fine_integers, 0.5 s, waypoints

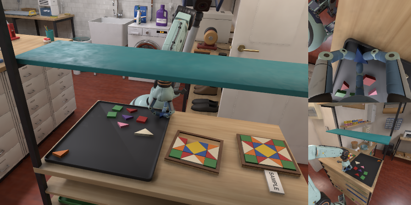R 202 -278 11, 0 0 -100, 41 -91 0, 22, tips 0 -20 133, 15 9 133, -17 10 133. Base. Camera 776 -973 547, -59 66 -47, 73 69 4
20228,-27769,1065,30695,6648,36,2178,0,-1980,13253,1499,889,13307,-1682,976,13261,0,0,0

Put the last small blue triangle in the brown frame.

20231,-27776,1652,30692,6649,41,448,0,-1654,13064,772,411,12891,-1003,584,12850,-1,17,-1
